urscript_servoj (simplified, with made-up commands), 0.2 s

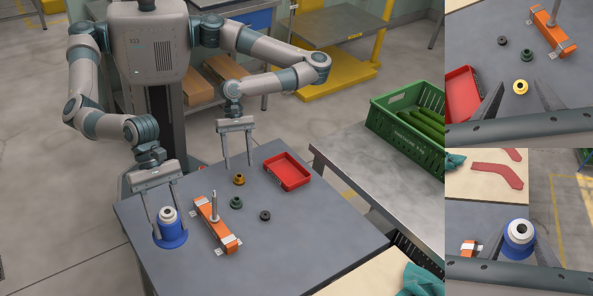R joints 82 0 -50 52 -139 78 22, 912 20 222, 60 18 -78, 29 -96 0, 57. L joints 79 58 -88 139 -134 86 85, 558 268 76, 57 3 -82, 5 -100 0, 70. Torso joints 650. Base. Camera 1549 45 1049, -74 12 -66, 16 99 1
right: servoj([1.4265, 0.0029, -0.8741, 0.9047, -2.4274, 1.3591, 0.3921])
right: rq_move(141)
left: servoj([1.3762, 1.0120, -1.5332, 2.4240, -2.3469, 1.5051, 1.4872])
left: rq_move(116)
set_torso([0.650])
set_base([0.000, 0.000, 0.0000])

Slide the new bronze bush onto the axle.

right: servoj([1.4266, 0.0039, -0.8738, 0.9074, -2.4277, 1.3604, 0.3933])
right: rq_move(159)
left: servoj([1.3375, 1.0155, -1.5461, 2.4170, -2.3947, 1.4910, 1.4978])
set_base([0.000, 0.000, -0.0001])
